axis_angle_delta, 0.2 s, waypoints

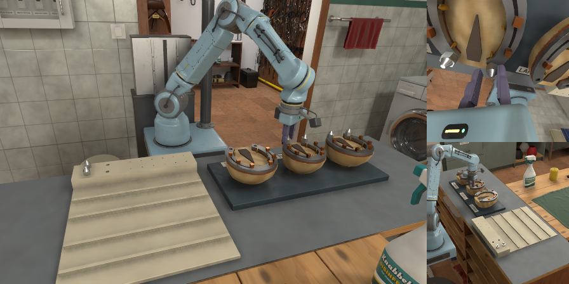R 479 281 121, -1 0 -100, 49 -87 0, 28. Base. Camera 1159 -196 486, -85 30 -44, 31 95 3

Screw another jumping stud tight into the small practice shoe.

position: 0.5 0.0 0.1; rotation: 0.01 0.02 1.00 19.0
base: 0.0 0.0 0.0
